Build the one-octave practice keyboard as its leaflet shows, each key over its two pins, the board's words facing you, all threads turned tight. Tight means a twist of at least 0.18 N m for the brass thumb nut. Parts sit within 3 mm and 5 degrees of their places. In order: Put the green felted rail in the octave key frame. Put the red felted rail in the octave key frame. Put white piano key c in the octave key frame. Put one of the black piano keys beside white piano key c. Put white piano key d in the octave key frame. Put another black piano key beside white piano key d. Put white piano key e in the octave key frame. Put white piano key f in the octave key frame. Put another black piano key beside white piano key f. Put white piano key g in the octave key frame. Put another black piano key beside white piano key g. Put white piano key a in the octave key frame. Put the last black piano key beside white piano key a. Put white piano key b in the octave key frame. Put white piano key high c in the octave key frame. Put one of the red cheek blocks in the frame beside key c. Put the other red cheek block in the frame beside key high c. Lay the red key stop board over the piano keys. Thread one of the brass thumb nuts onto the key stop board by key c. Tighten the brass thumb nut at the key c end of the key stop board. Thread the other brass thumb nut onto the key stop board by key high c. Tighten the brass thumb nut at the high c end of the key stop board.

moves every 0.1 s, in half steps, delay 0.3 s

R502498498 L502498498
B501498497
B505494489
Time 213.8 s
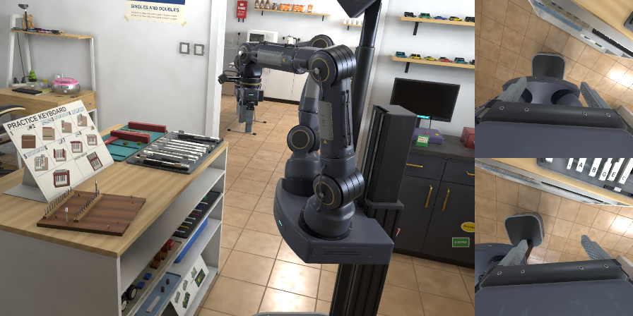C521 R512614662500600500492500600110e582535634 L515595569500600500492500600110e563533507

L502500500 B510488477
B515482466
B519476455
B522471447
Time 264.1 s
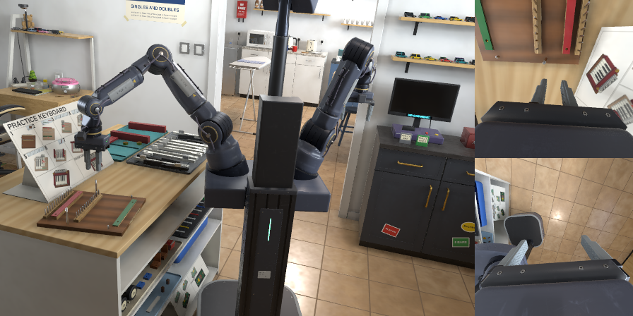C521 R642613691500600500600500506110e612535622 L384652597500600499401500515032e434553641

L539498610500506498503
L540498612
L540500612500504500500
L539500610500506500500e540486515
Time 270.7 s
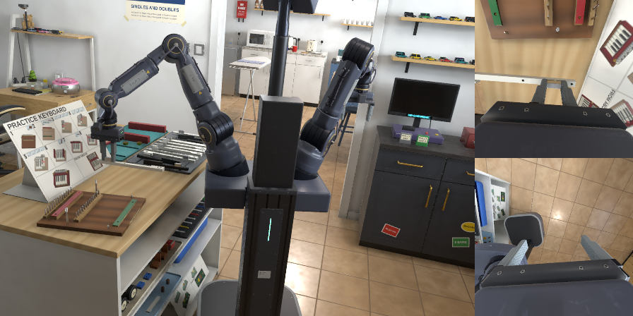C521 R642613691500600500600500506110e612535622 L389648600501600500402501518027e441547641

L467498379500496502500
L469498381500496502500
L470498383500494500500
L467498381498494500500
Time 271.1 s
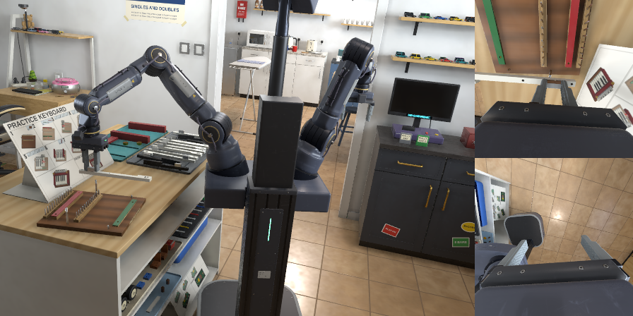C521 R642613691500600500600500506110e612535622 L382648574501600500401501515027e425560632

L468500385
L473502393500496502500
L477508410500496502500
L483518436
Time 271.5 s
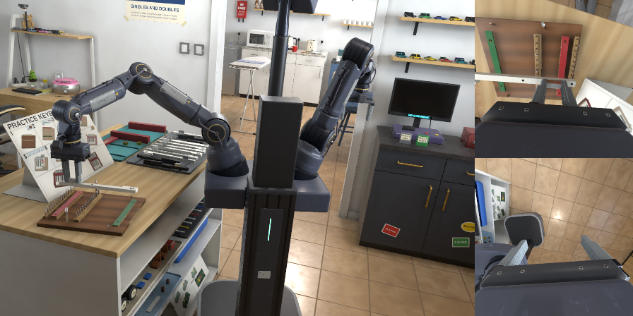C521 R642613691500600500600500506110e612535622 L374648546501600500401501512027e416575614

L489526461498498500500
L496526484
L499522496
L500518502
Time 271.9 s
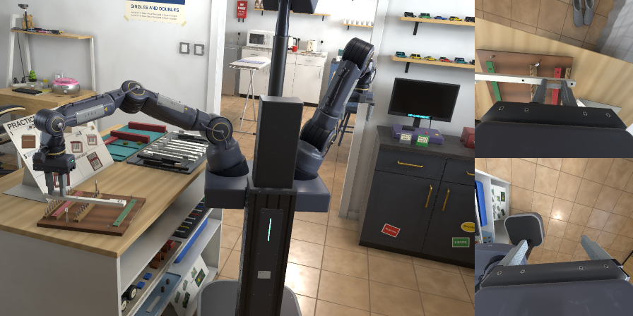C521 R642613691500600500600500506110e612535622 L371653534501600500400501510027e415586598

L502514502
hold
hold
hold
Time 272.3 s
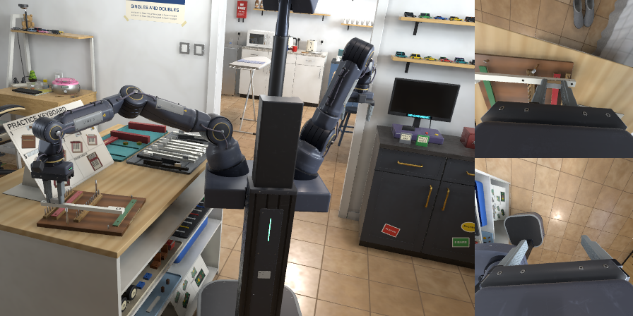C521 R642613691500600500600500506110e612535622 L371657533500600500400500510027e414588598

hold
hold
L503498504
hold
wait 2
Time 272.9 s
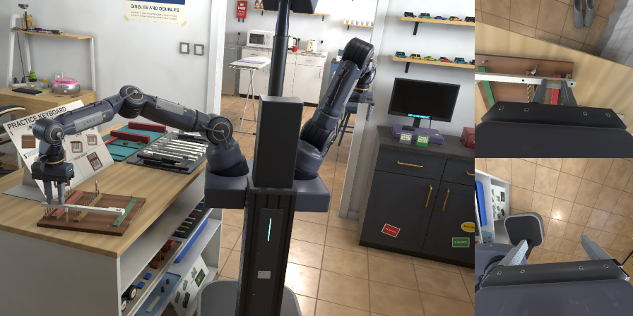C521 R642613691500600500600500506110e612535622 L371657534500600500400500510027e414588598

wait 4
L502504500
L500508502
L500510502
L500510502e494512503
L502510500
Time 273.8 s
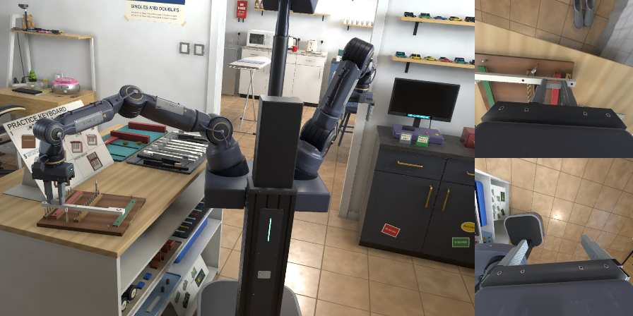C521 R642613691500600500600500506110e612535622 L371658534501600500400501510027e414588598

L502508500
L502508502
L502510500
L502510500
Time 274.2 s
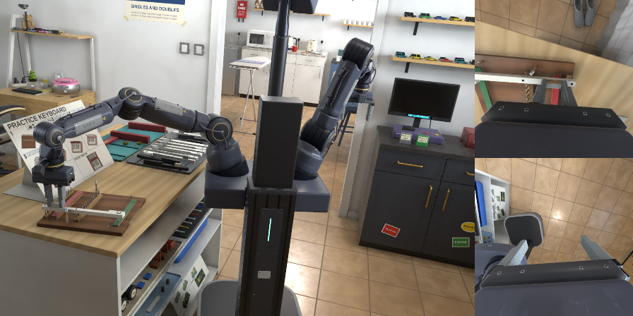C521 R642613691500600500600500506110e612535622 L371661534500600500400500510027e413590599

L502510500
L502508500
L502508502
L502506502
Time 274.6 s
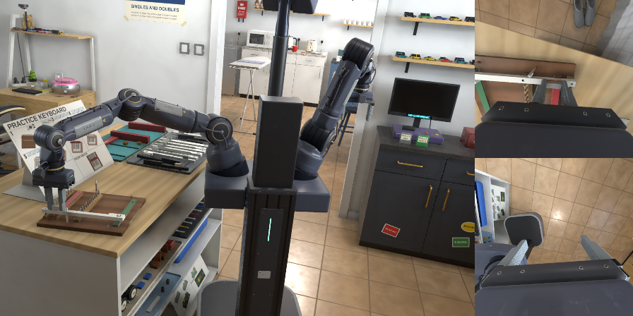C521 R642613691500600500600500506110e612535622 L371663534500600500400500510027e413591598

hold
L502498500
hold
hold
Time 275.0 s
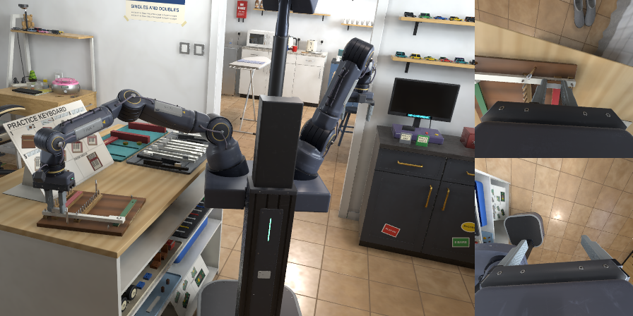C521 R642613691500600500600500506110e612535622 L371665534500600500400500510027e413592599

hold
hold
hold
L502498500500500500510
L502498500500500500508
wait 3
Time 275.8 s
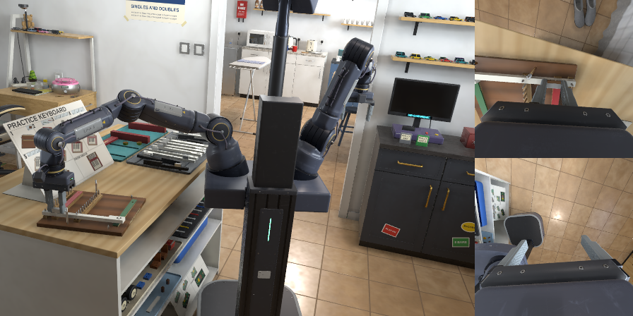C521 R642613691500600500600500506110e612535622 L371665534501600500400501509035e413592598

hold
L500480502
L503462504
L509446523
L519442550
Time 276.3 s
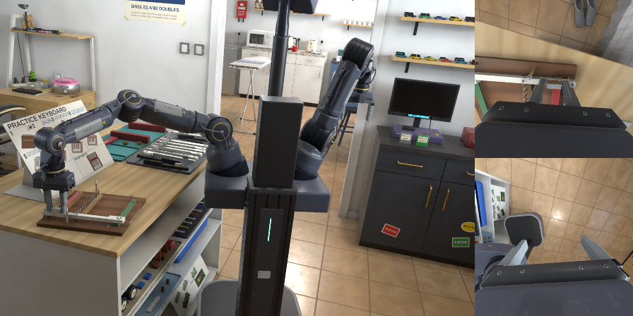C521 R642613691500600500600500506110e612535622 L371664534501600500400501509035e413591598

L525454581500502500500
L533476605500504500500
L536492616
L539496622500502500500
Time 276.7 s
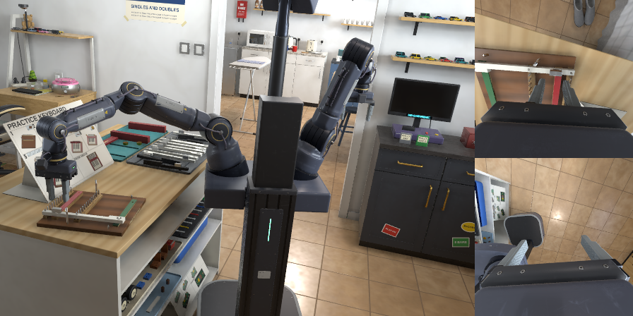C521 R642613691500600500600500506110e612535622 L373653541500600500400500510035e415579609

L537498620500502500500e544436585
L537498622502504500500e553440575
L537498618
L539498620500502498500
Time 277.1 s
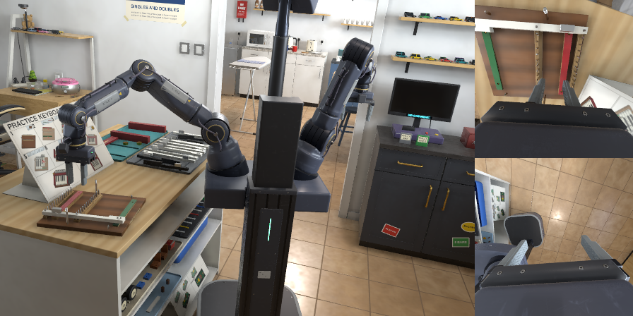C521 R642613691500600500600500506110e612535622 L381652570499600500401499512035e423563630

L537498622500504500500
L537500620
L537500618502502500500
L537500620502504500500
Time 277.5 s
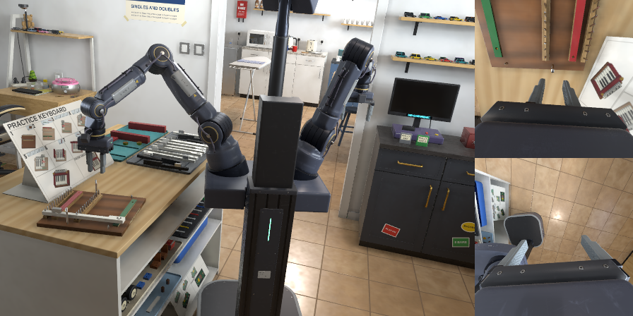C521 R642613691500600500600500506110e612535622 L388651593499600500401499514035e437550641

L535498620
L535498622500504500503e551474501
L537500618e542484510
L537500620
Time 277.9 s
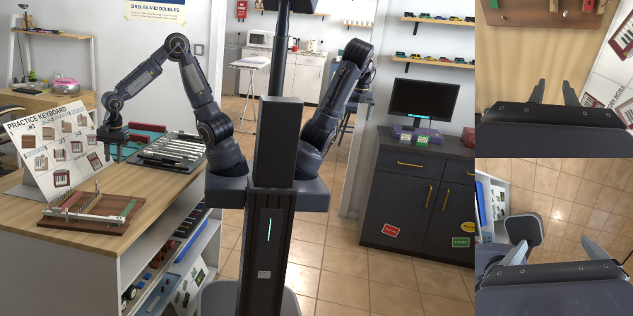C521 R642613691500600500600500506110e612535622 L396651622498600500401498517035e452541641

L537498620502504500500
L537498620
L535498618502504500500
L535500622
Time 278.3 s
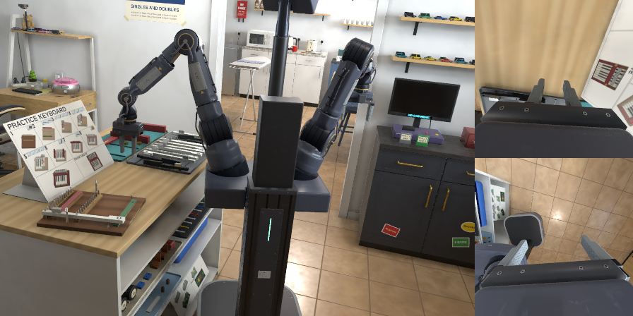C521 R642613691500600500600500506110e612535622 L403651645498600500402498518038e461538645

L537500620500504500500
L536498616
L537498620502504500500
L534500616
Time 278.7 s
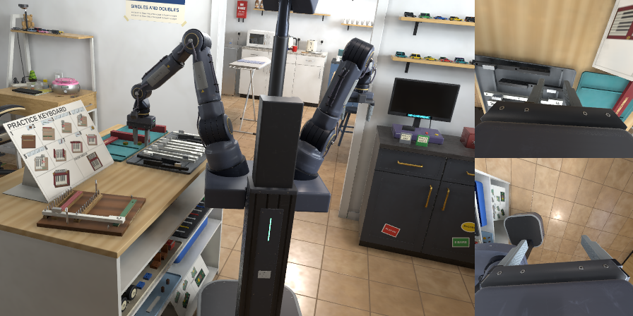C521 R642613691500600500600500506110e612535622 L410652671498600500402498521038e468540658

L537500620502502500500
L534498616502504502500
L535498618
L534498616500502500500
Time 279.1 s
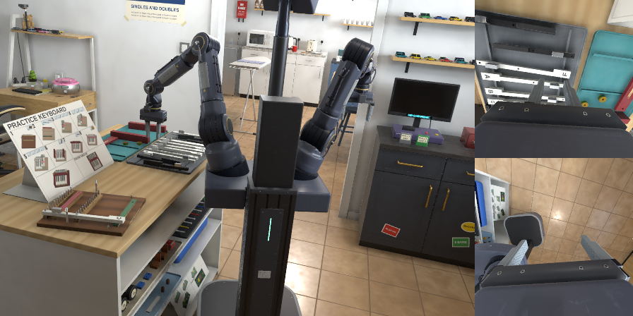C521 R642614691500600500600500506110e612535622 L419651700498600500403498523038e475545671

L537500618500504500500
L535500618
L533502608502502500500
L530506597502502500500
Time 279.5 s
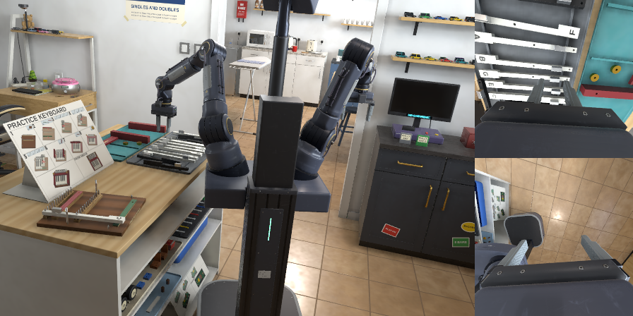C521 R642613691500600500600500506110e612535622 L425651723497600500403497525038e481554684

L522518572502502500500
L515528548
L505530522
L501526504
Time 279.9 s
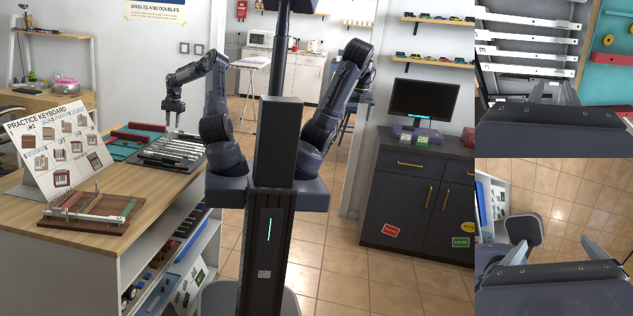C521 R642614691500600500600500506110e612535622 L433654748497600500404497527038e483565694

L500520498
L498512498
L497506496
hold
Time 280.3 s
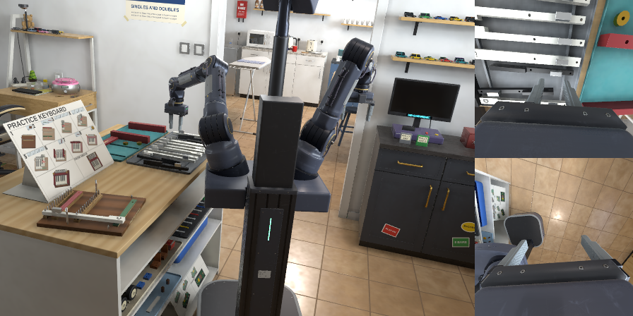C521 R642614691500600500600500506110e612535622 L433660751497600501404497527038e482569697

L500498498
hold
hold
hold
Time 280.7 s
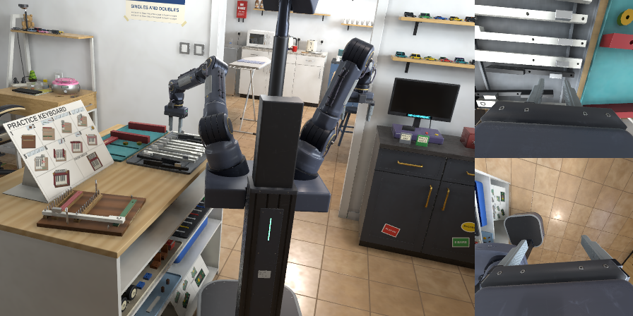C521 R642614691500600500600500506110e612535622 L433660751497600501404497527038e482569697

L499500496
hold
L497498496
hold
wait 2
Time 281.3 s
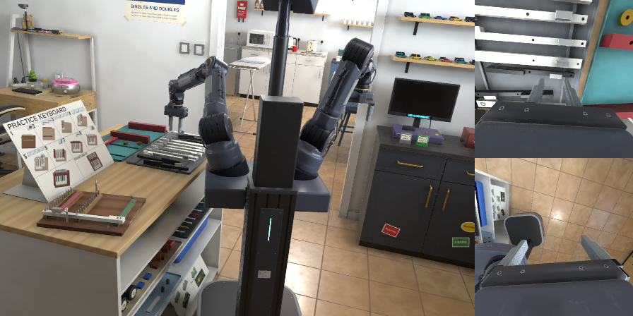C521 R642614691500600500600500506110e612535622 L433660750497600501404497527038e482569697

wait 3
L498512498500500502500
L496524499
L494530499
L496528499
L498524498
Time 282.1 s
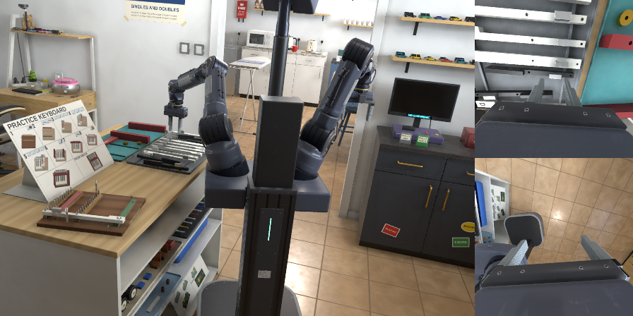C521 R642614691500600500600500506110e612535622 L432662750496600501404496527038e482570697

L500520498
L500512498
hold
hold
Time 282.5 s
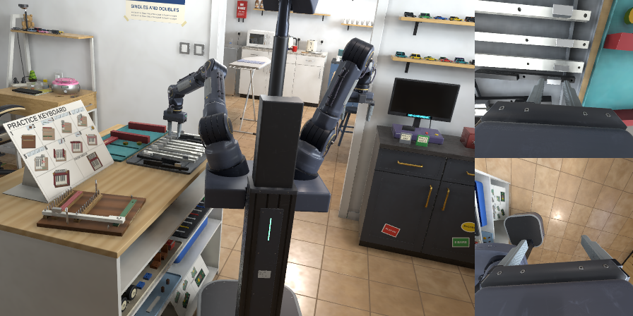C521 R642614691500600500600500506110e612535622 L432669750496600501404496527038e481573699

hold
L500498498500500500462
hold
hold
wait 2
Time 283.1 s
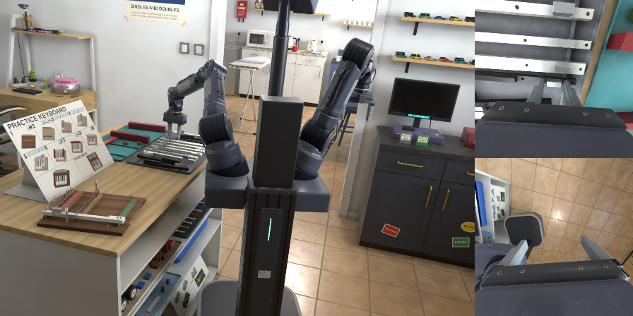C521 R642614691500600500600500506110e612535622 L432669750496600501404496527031e481574699

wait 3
L500480498
L500460498
L500434498
L499420490e511468480
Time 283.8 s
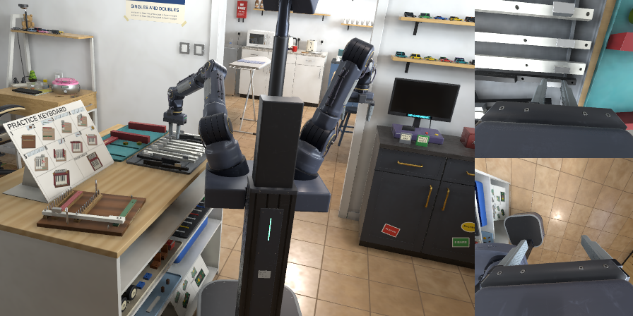C521 R642614691500600500600500506110e612535622 L432669750496600500404496527027e481573699

L491416465e510452468
L483430434500498500500
L473454407
L467480392498498498500
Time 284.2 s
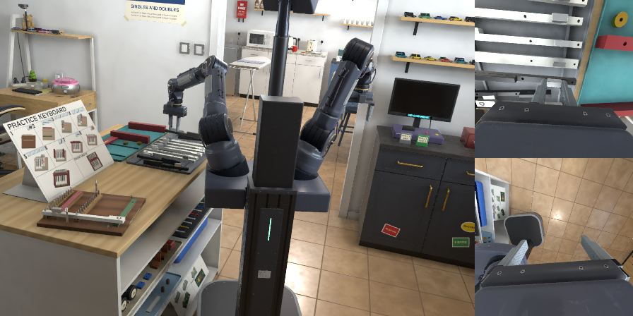C521 R642614692500600500600500506110e612535622 L431653747496600501404496527027e483565694

L463494382498496498500
L465498382
L465498378500496500500
L465498380
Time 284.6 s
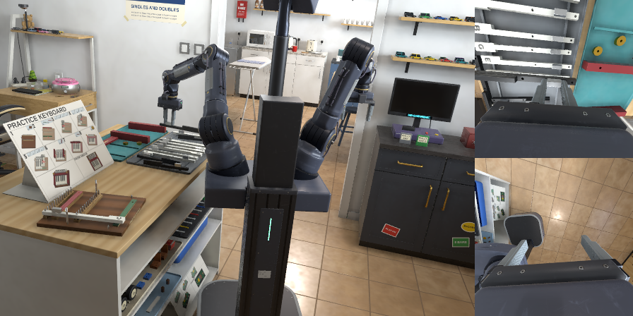C521 R642614691500600500600500506110e612535622 L424647725497600501403496525027e481552682

L463498380498496498500
L463498382
L465498380
L465498380500496500500
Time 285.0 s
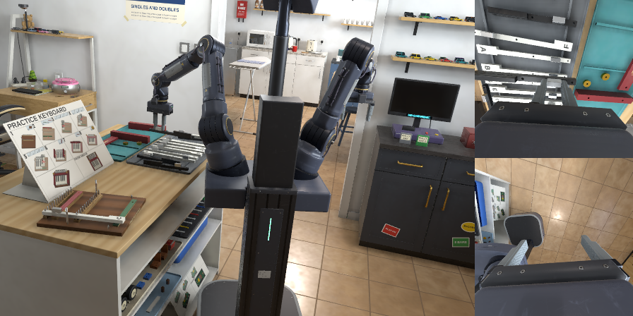C521 R642613691500600500600500506110e612535622 L418647703497600501403497524027e476543668

L465500378
L465500380500496498500
L465498382
L463498380498496500500
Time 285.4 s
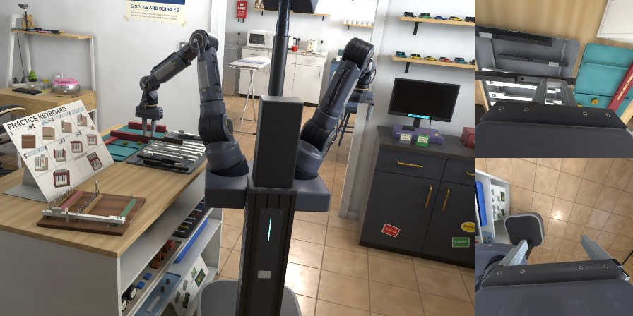C521 R642613691500600500600500506110e612535622 L411646677497600501402497521027e469538654

L465498382498496500500
L466498384
L466498386500498500500
L469498391500496500500e471512498
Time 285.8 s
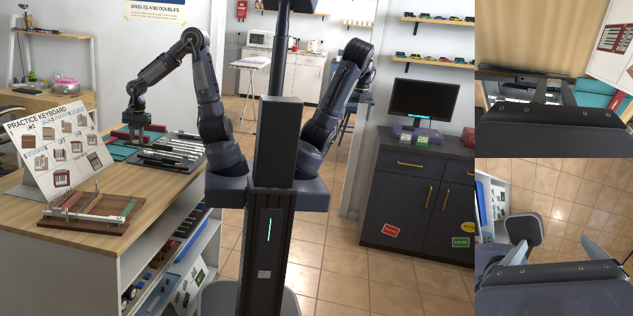C521 R642613691500600500600500506110e612535622 L402647648498600500402498519027e462537641

L469498391
L467500392498498500500
L467500390500496498500
L466500384500496498500
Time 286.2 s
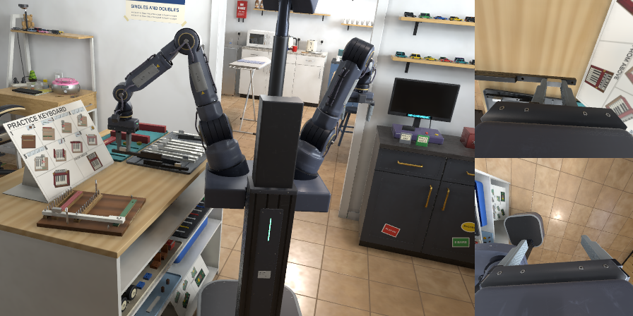C521 R642613691500600500600500506110e612535622 L396646627498600501401498517027e456539638

L465498380500496500500
L465498378
L465498378498496500500
L467498379
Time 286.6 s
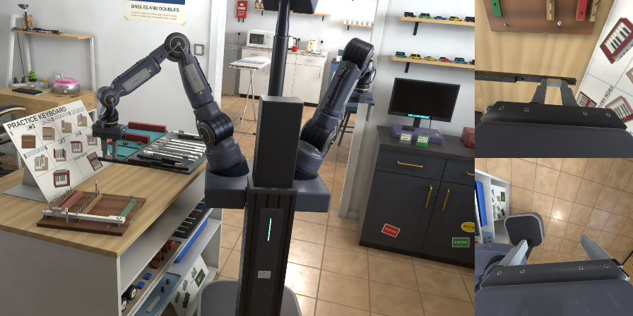C521 R642613691500600500600500506110e612535622 L389647603499600501401499515027e441547641

L467498379498496500500
L467498381
L467500379500496500500
L467500381
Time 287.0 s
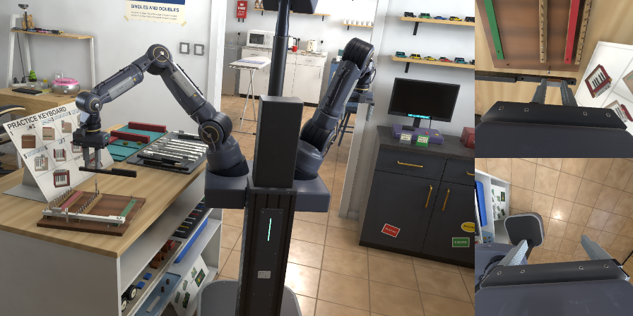C521 R642613691500600500600500506110e612535622 L381646574500600500401500512027e425560632

L471502393
L475508405498496500500
L482518432
L491530461
